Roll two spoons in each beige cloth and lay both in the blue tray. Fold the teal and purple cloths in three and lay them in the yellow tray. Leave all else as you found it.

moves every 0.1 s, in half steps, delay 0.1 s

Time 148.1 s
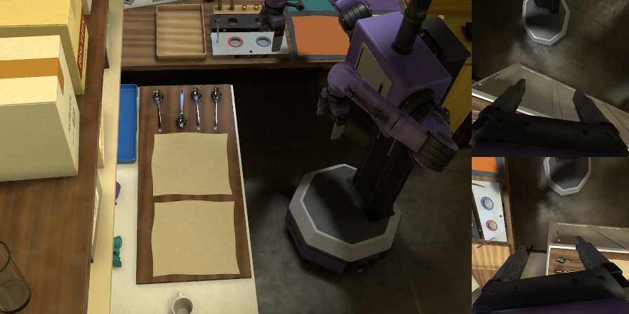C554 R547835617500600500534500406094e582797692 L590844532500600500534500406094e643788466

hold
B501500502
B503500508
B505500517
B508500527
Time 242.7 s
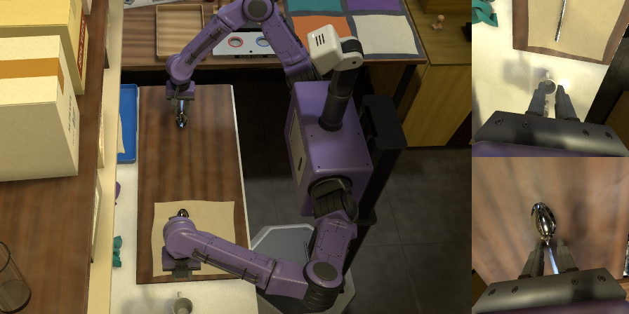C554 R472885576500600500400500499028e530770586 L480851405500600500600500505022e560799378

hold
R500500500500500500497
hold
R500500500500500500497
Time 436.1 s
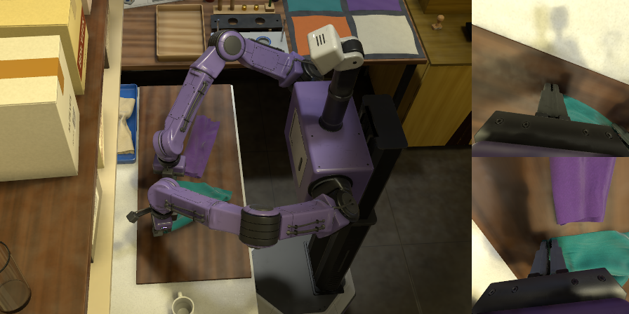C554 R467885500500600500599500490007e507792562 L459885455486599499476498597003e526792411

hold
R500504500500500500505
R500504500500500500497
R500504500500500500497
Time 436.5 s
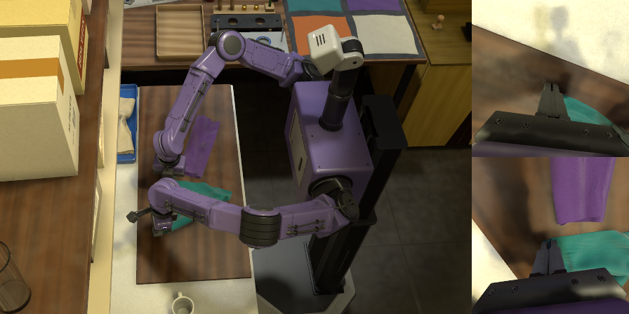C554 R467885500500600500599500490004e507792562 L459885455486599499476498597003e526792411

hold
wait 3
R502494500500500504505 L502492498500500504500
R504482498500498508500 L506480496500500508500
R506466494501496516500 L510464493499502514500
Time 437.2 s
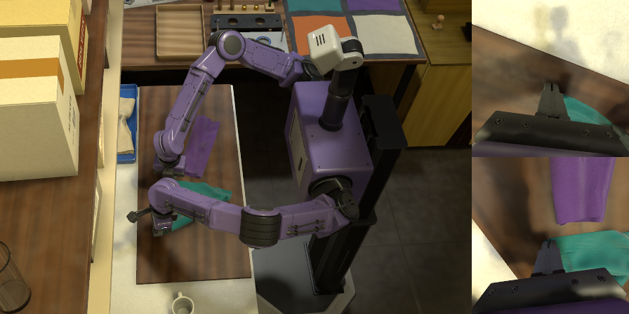C554 R467885500498600500599502490002e508791562 L459884455485599499476497597003e527791410

R505450492501494524500 L513450491497502518500
R507438488502494530500 L515438489497504522500
R505428488500494532500e542440501 L517430487497504524500
R503420486500494532500e546442501 L515422485495504524500
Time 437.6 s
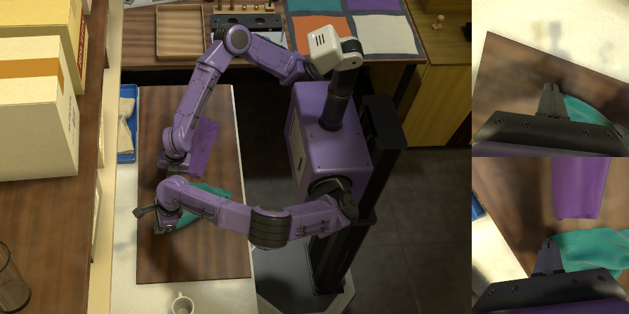C554 R468876498485599500599515493002e513783562 L461876453474597498478496597003e534785407

R501412484500494530500e548444503 L515414483495502524500
R499406482500494530500e552444499 L513408483495502524500
R499400480502494530500e554446497 L513402483497502524500
R497396480502494532500e554450497 L511398481498502526500
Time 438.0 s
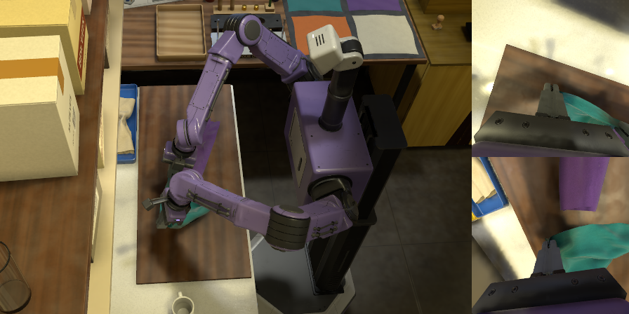C554 R467863496469595499595531496002e521774562 L463862451461592497480495598003e544779403

R493394478502494532500 L507396480496504526500e573468479
R489394479500492532500 L503396480496504526500e569472482
R487396479500492532500 L501398480495504524500e565476484
R483398481500492532500 L497400482495504524500e557488478
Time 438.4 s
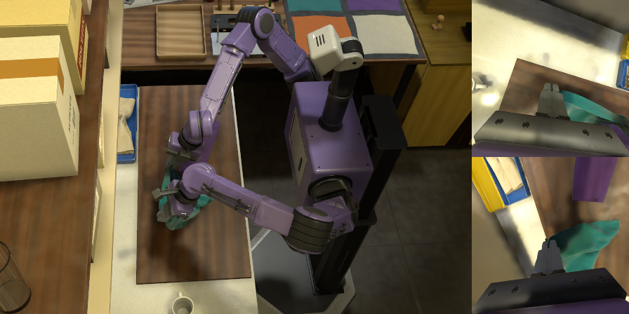C554 R466846492453588498589547500002e529767562 L464846447449586496483494598003e554774399

R483402481502494532500 L495404482497502524500e546504467
R481408481502494532500 L493410482498502526500e536518462
R481416481502494532500 L493418482498502526500e527526458
R481426481500494530500 L491426483496504526500e522528461
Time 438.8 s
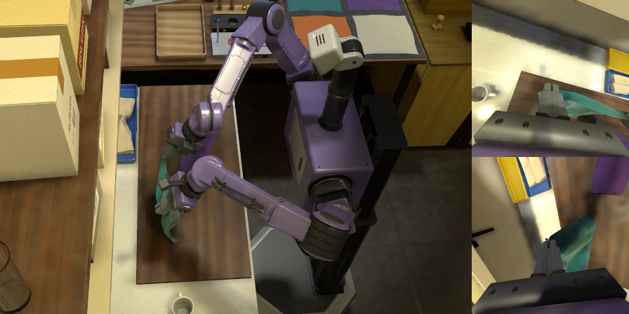C554 R463832489439579497579561503002e535763561 L463832445438578495485494599003e561776394

R481434485500494528500 L491434487495504522500e516528465
R483444489499496522500 L491446491497502516500e508524473
R486456493 L494458492e503518484
R490470495 L494472494
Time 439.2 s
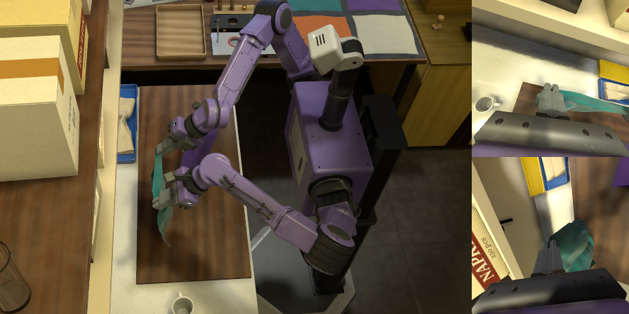C554 R461822487430571495571570505002e539761560 L462823443430571495487494599003e563780390

L496484496500500502500
hold
hold
hold
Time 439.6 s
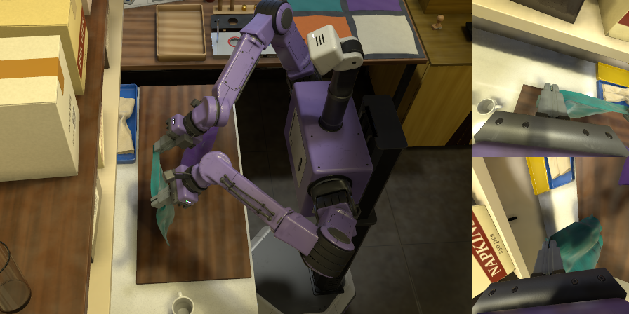C554 R460821487429571495570571505002e539761560 L461821442430571495487494599003e563780389

hold
hold
hold
hold
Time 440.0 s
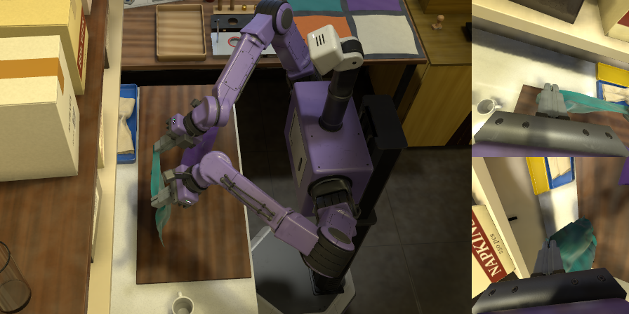C554 R460821487429571495570571505002e539761560 L461821442430571495487494599003e563780389

hold
hold
hold
hold
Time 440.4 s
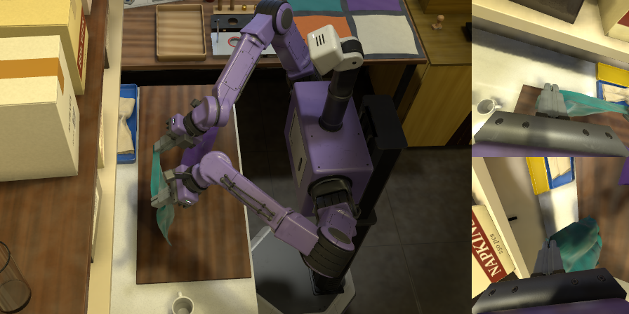C554 R460821487429571495570571505002e539761560 L461821442430571495487494599003e563780389

hold
hold
hold
hold
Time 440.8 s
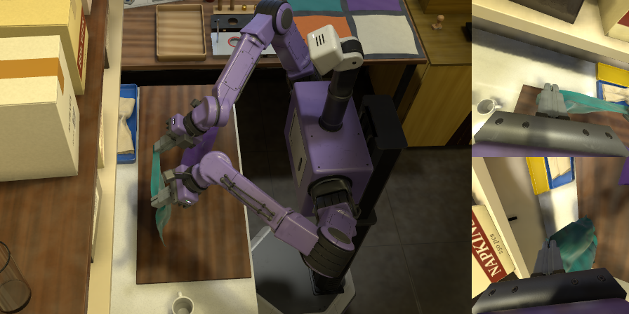C554 R460821487429571495570571505002e539761560 L461821442430571495487494599003e563780389

hold
hold
hold
hold
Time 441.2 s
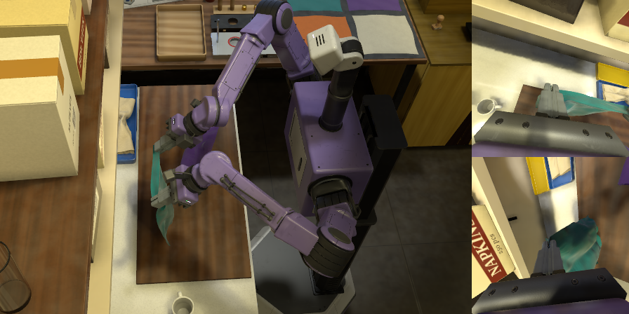C554 R460821487429571495570571505002e539761560 L461821442430571495487494599003e563780389

hold
hold
hold
hold
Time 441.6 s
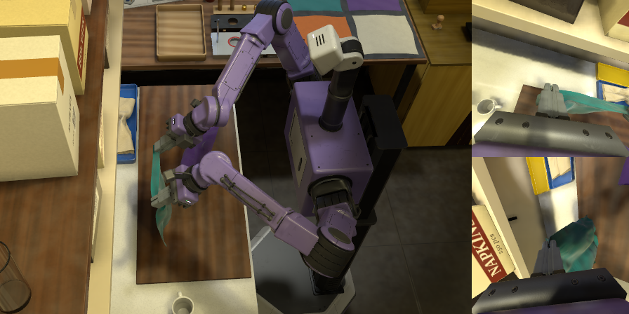C554 R460821487429571495570571505002e539761560 L461821442430571495487494599003e563780389

hold
hold
hold
hold
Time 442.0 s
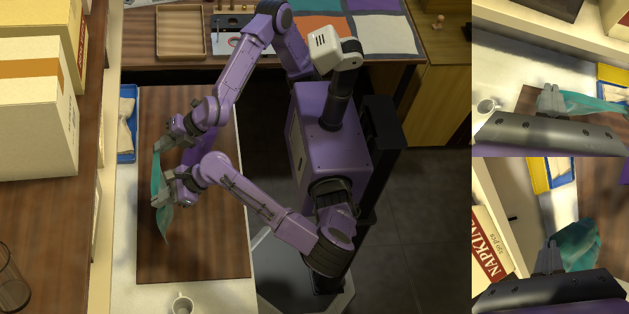C554 R460821487429571495570571505002e539761560 L461821442430571495487494599003e563780389

hold
hold
hold
hold
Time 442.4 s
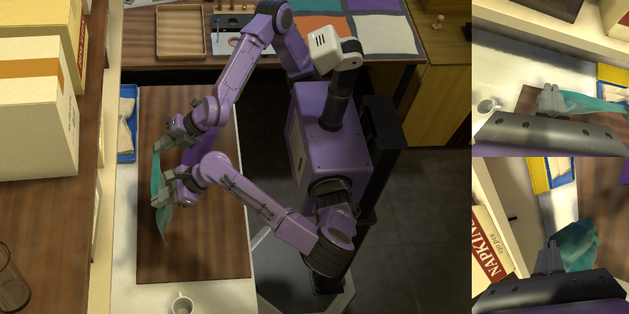C554 R460821487429571495570571505002e539761560 L461821442430571495487494599003e563780389

R484506499 L484508499e484508497
R468514498 L470514498e470516498
R456522497 L458522497e462518500
R452528497 L456528497
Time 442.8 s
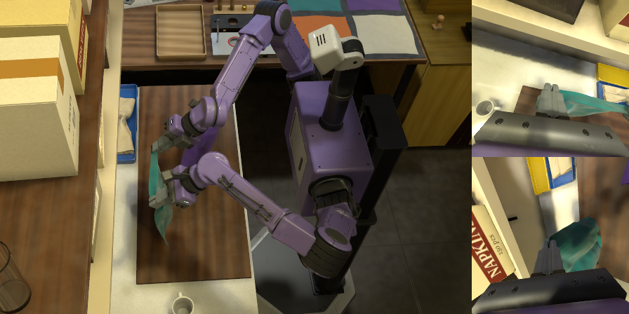C554 R457822487429571495570571505002e537763559 L458822442430571495487494599003e559782389

R462530498500500496500 L466532498500500496500
R480530499500500492500 L484532501502500492500
R506532500501500486500 L510534501501500486500
R528534502501500482500 L532534504501502482500
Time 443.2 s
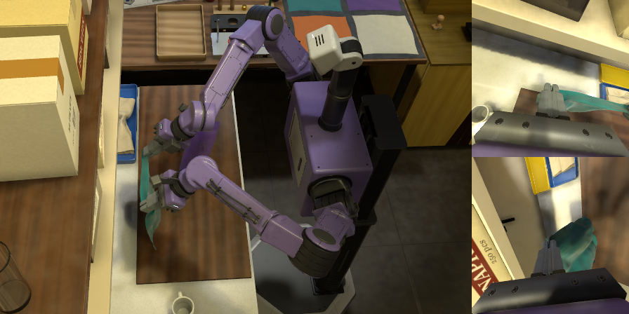C554 R452827486432573495573568505002e532765558 L454827442432573495487494599003e556783390

R550538503503498478500 L554538503501502478500
R568540504501500476500 L570540504501502476500
R578544505503500476500 L578544505501500476500
R583546507503500476500 L581548507503500476500
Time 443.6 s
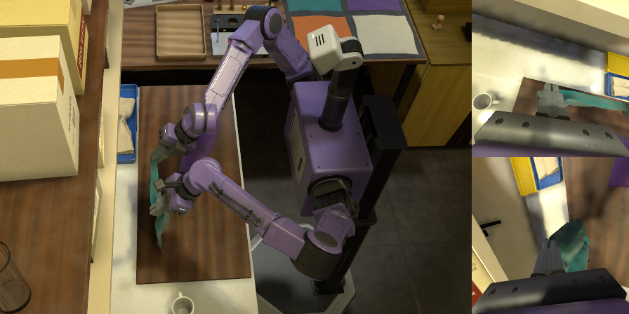C554 R461833487441581496580559505002e533765559 L463833442441581496487495599003e558784388

R579552507503500476500e499500514 L577552507503500476500
R574556505501500476500 L572556506503502476500
R568560504501500476500 L568560504500502474500
R566564506502500474500 L566562504500502474500
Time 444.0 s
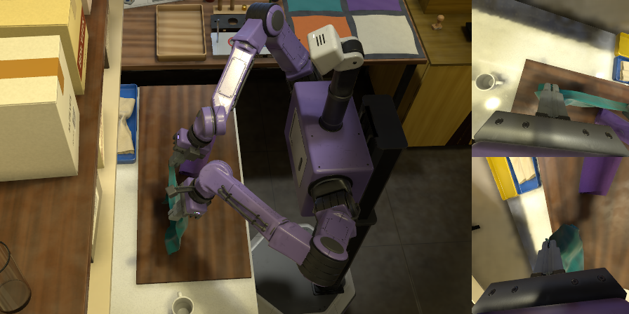C554 R473841488451587496587549506002e533765561 L475842443451587497487496599003e560786386

R566566504502500474500 L566564504500500474500
R566566504503500476500 L566566506501500476500
R566566504503500476500 L564564504501500476500
R564564504501500476500 L564564504503502476500
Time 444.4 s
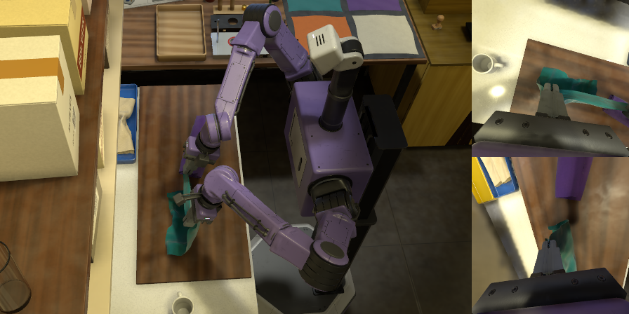C554 R483851488463593498593537507002e531766561 L485852444463593497486497599003e561788384

R564564506501500476500 L564564504503502476500
R563562506501500476500e474518502 L563562506503502476500
R560560504503500476500 L560560504501500476500
R558558504502500474500 L558558504501502476500
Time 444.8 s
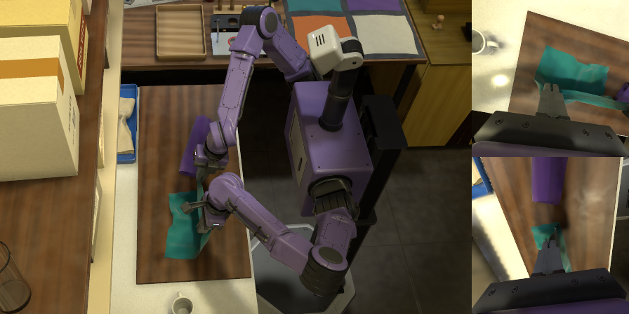C554 R492861489475597498597525507002e528768561 L495861445475597499487498599003e561791382

R556556505503500476500 L554554505501502476500
R554554505501500476500 L554554505501502476500
R550550503501500476500 L550550503501500476500
R548546503501500476500 L548546503503500476500
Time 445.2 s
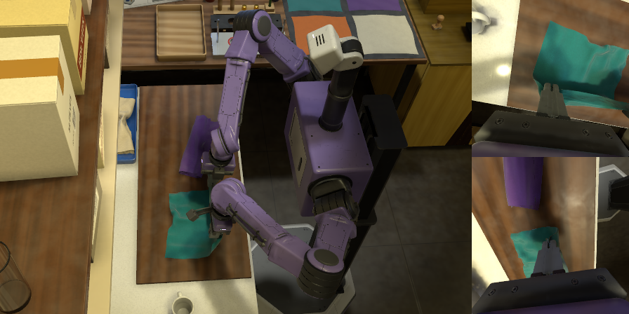C554 R501870490487599499599513507002e524771560 L503870445488599499487499599003e559792382

R544542503501500478500 L544542503503500478500
R540540504501500480500 L540538504501502480500
R536536504501500486500 L538536504
R532530502 L532530502
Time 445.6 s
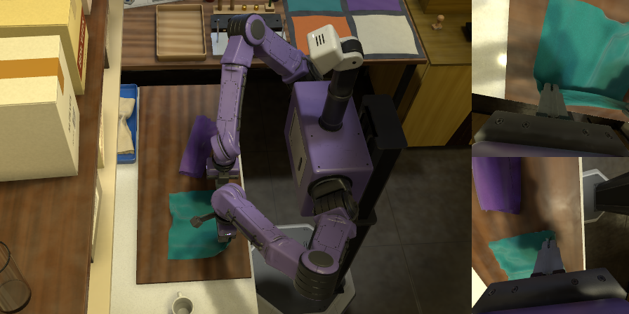C554 R507876490498600500600502507002e521774559 L509876446499600500488500599003e557794382

R524522503 L522520503
L514510501
hold
hold
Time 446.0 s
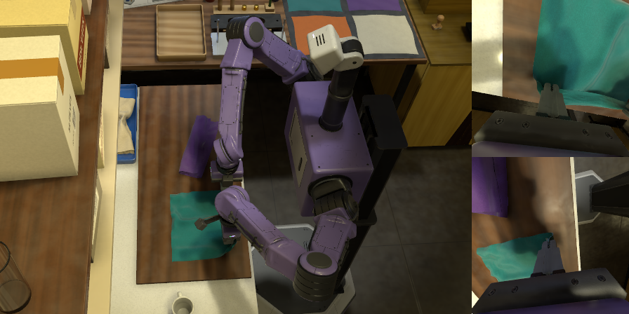C554 R510879490500600500600500507002e520775558 L512879446500600500488500599003e557795381

hold
R496494500 L494490500
R492488498 L490480499
R486482499 L484470499
R484482499 L480468499
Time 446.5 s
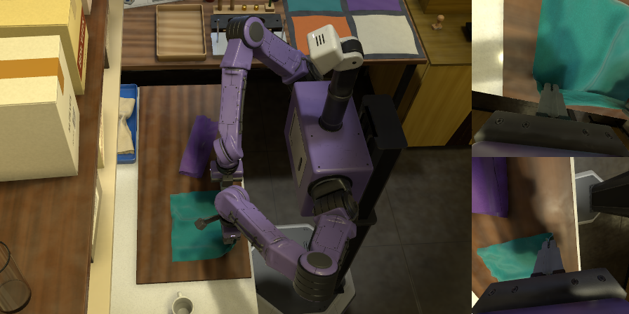C554 R509878490500600500600500507002e520775558 L512877446500600500488500599003e558794381

R478486499 L474470500
R476490499e491510509 L468478498
R470496498 L460486498
R466500498 L452494497
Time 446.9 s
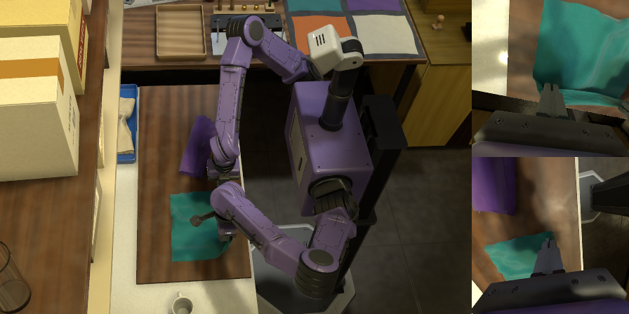C554 R506876490500600500600500507002e519776560 L508873446500600500488500599003e557792383

R464504498 L448500497
R464506498 L444506495
R462510498 L444512495
R464514498 L444520495
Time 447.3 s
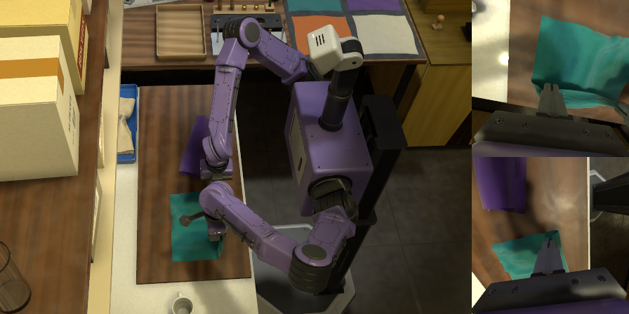C554 R501876490500600500600500507002e517778559 L500873445500600500488500599003e552792386

R472520498 L454528497
R480522497 L466532498
R490524499 L482534499
R498524500 L496536500
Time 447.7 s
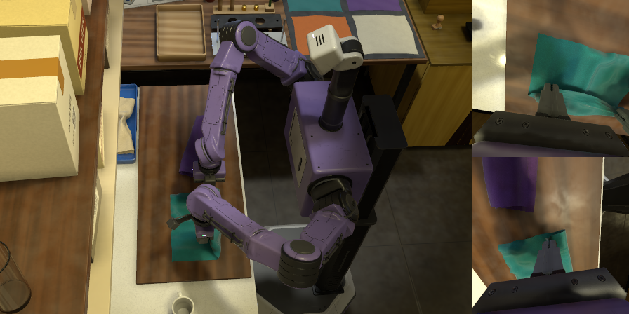C554 R496879489500600500600500507002e515780558 L492877445500600500488500599003e547793388

R504524502 L506534502
R508522502 L510532501
L508522502
hold
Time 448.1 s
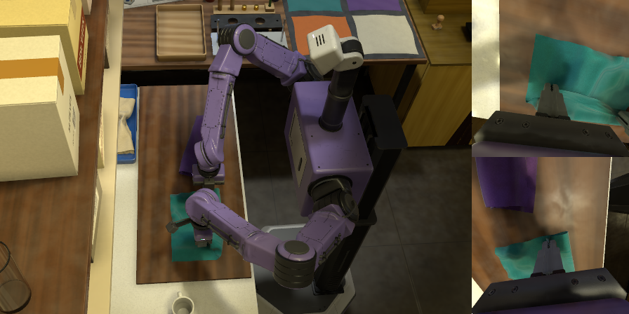C554 R497883489500600500600500507002e515781557 L493882445500600500488500599003e545794388

hold
hold
hold
R496500500500500500510 L502500494500500500510
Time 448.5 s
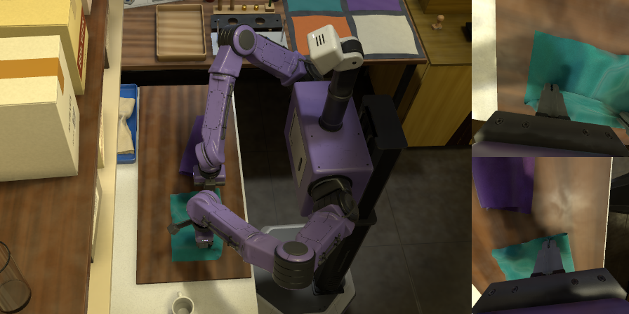C554 R497883489500600500600500507002e515781557 L493883445500600500488500599003e545795388

R494500498500500500512 L503498490500500500514
R490500499 L503498484
R490500499500500500508 L505498484500500500509
R488498499 L505498484
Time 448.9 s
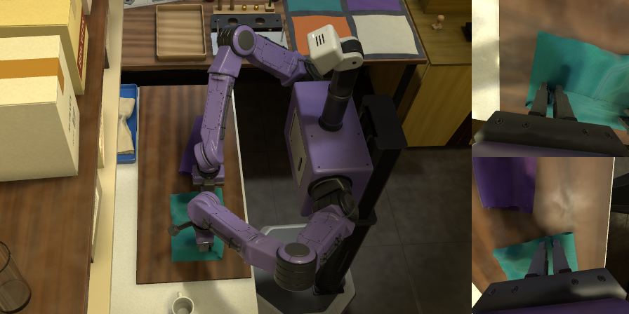C554 R496883489500600500600500507022e514782557 L494883443500600500488500599026e547795387

R488498499 L505496484
hold
hold
hold
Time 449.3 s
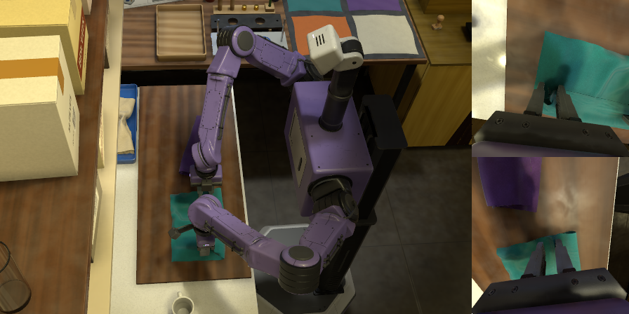C554 R494883489500600500600500507022e514782557 L494883441500600500488500599026e549795385

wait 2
R500492502 L500494498
R498486500 L500486498500502500500
R498478500 L500480496500514500500
R496474500500500500503 L498474496500528500503
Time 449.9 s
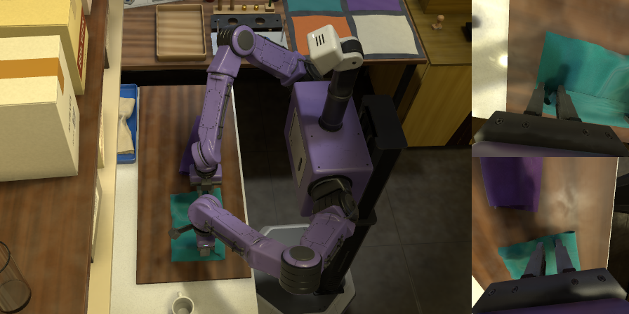C554 R494882489500600500600500507022e514782557 L494881440500600500489500599026e549795385

R494472500e501496512 L498472494500540500500
R492470500 L496472492500546500500
R490474499 L494474492500550500500
R488478499 L492476493500550500500
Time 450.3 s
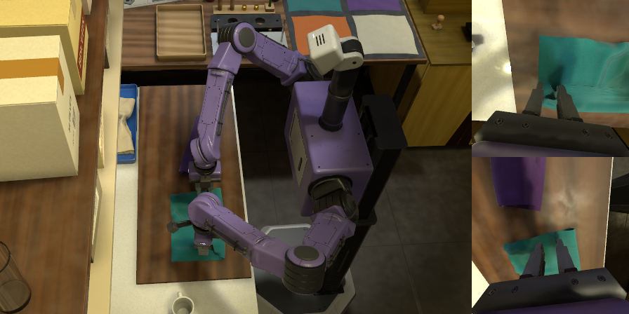C554 R493877489500600500600500507025e515781559 L494877439500600500512500599029e551794385

R484482499 L490480493500550500500
R480486499500500500503 L488484493500550500500
R474490498 L480486493500552500500
R466492496 L473488492500552500500
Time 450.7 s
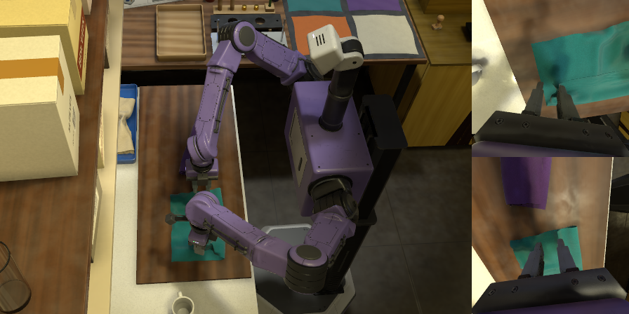C554 R490875489500600500600500507028e515781559 L492874438500600500538500592029e552793385

R460494496 L465492492500552500500
R456494495 L461494490500550500503
R456496495 L461496492500550500500
R458496495 L461496492500550500500
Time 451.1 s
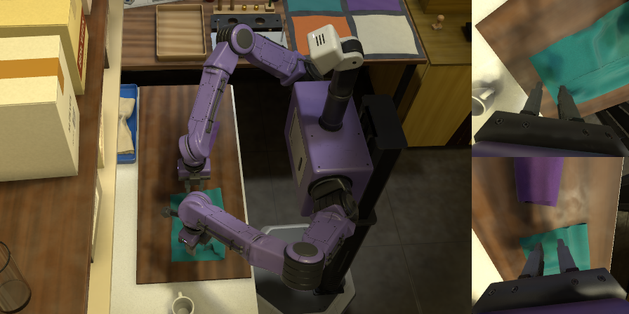C554 R484874488500600500600500507028e513783558 L486873437500600500562500579032e549792387

R462500496 L466500494500550500500
R466502496500500500503 L470504496500550500500
R470508496 L474510496500550500500
R474512496 L478516497500552500500
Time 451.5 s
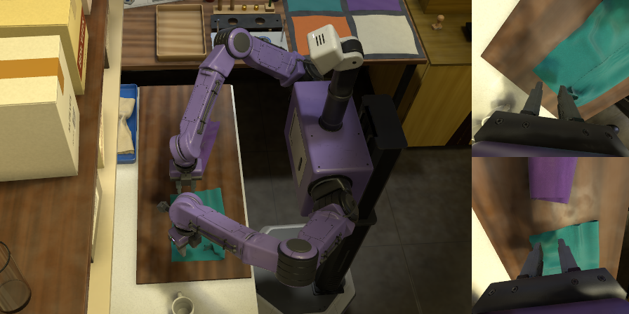C554 R478874487500600500600500507031e512785557 L481873436500600500580500559032e546793389

R476518497 L480520497500552500500
R478520497 L482524497500550502500
R480524499 L484524499500550502500
R484524499500500500503 L486526499500550502503
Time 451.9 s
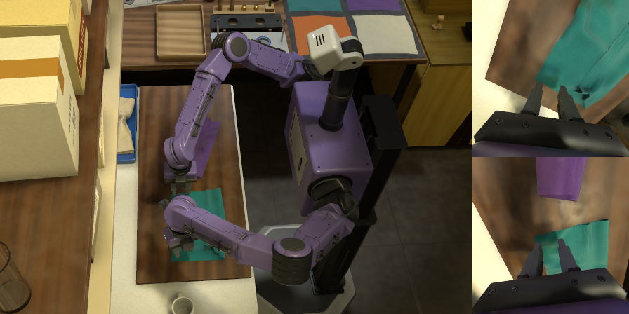C554 R475877487500600500600500507031e510788555 L478877436500600500593500536032e543794390

R486522499 L488524499500550500500
R488520499e490520497 L492522498500548500500
R492514498 L494514500500536500500
hold
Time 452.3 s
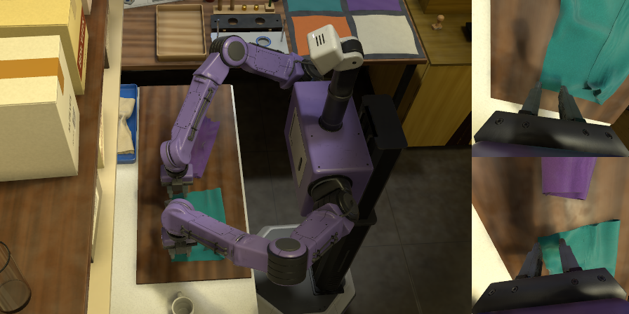C554 R473880487500600500600500507034e509791554 L477880435500600500599500511035e541795390

hold
hold
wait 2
R500506500 L500506500
R500512500 L500512500
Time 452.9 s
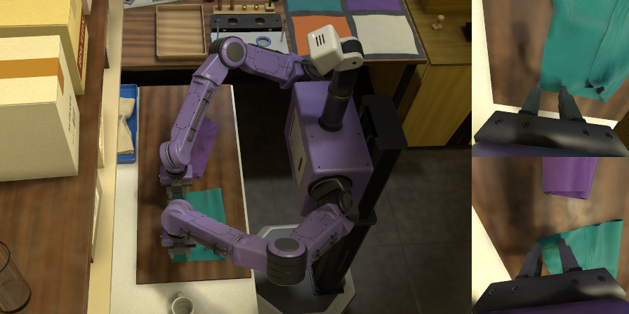C554 R473881487500600500600500507034e508792554 L477881436500600500600500507035e541796391

R500520500 L500520500
R500524500 L500524502
R500524500 L500524502
R502522500 L500522502
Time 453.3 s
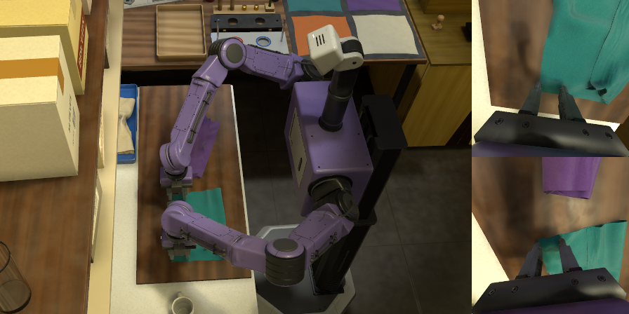C554 R472884487500600500600500507034e508793554 L477883436500600500600500507035e540797391

hold
L500508500
L500504500500500500497
R500504500500500500496
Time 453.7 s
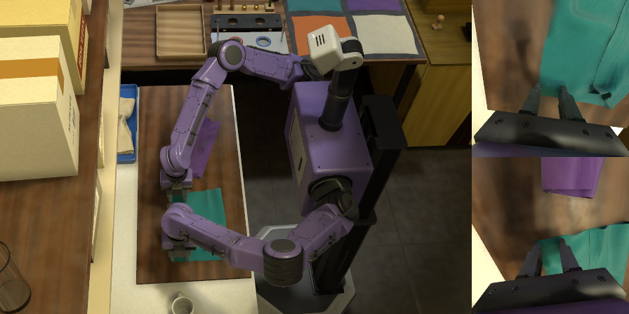C554 R473885487500600500600500507034e507793553 L477885436500600500600500507035e539798391

R500504500 L500504500500500500497
R500504500500500500497
hold
hold
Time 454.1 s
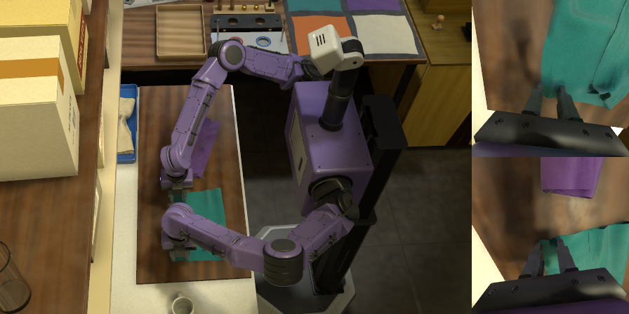C554 R473885487500600500600500507028e507793553 L477885436500600500600500507029e539798391

hold
R500504500500500500497 L500504500500500500496
hold
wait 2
R500504500500500500496 L500504500500500500496
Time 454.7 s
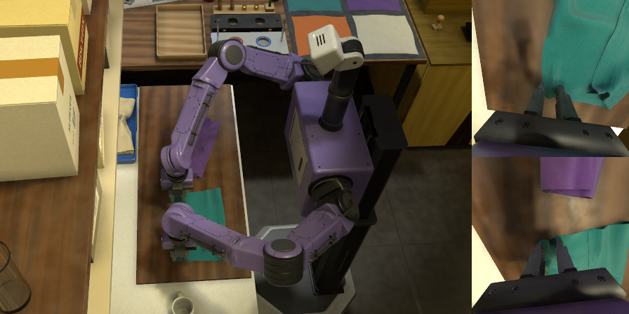C554 R473885487500600500600500507025e507793553 L477885436500600500600500507025e539797391

hold
hold
hold
R502504500500500500496 L500504500500500500496
hold
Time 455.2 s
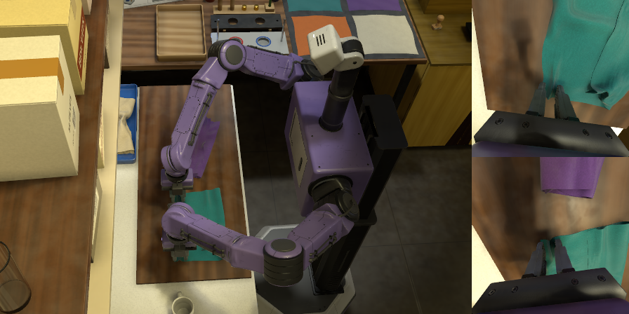C554 R473885487500600500600500507017e508793553 L477885436500600500600500507017e539797391

hold
hold
R500504500500500498496 L500504500500500500496
hold
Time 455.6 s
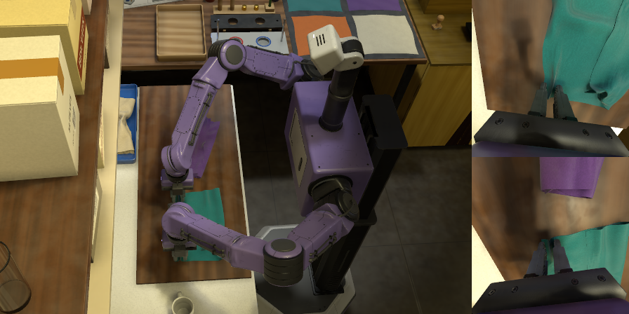C554 R473885487499600500600501507013e508793553 L477885436500600500600500507013e540797391

R500504500 L502504498
R500504500500500500500
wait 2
L500504500
R500504500500500500496 L500504500500500498496
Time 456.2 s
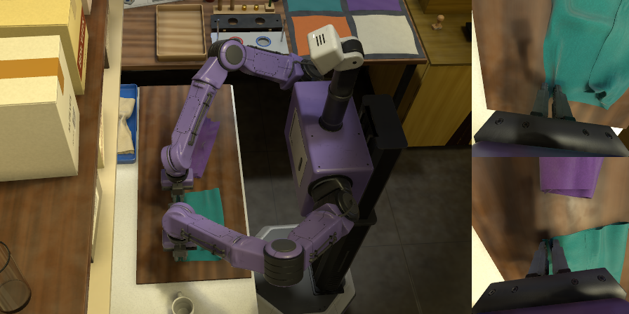C554 R473885487500600500600500507013e508793553 L477885436499600500600501507013e540797391

hold
R502504500
hold
hold
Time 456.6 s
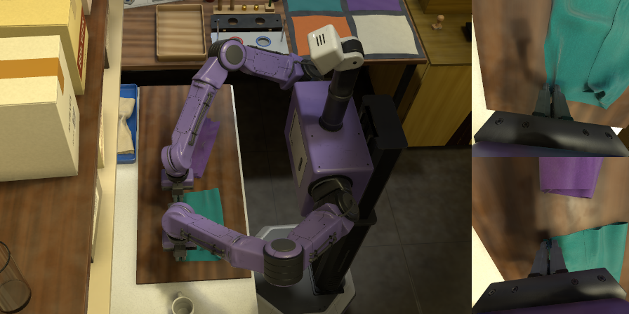C554 R473885487500600500600500507008e508793553 L477885436500600500600500507009e539797391

hold
R500504500500500500497 L500504500500500500497
hold
R502504500500500500505 L502504500500500500505
hold
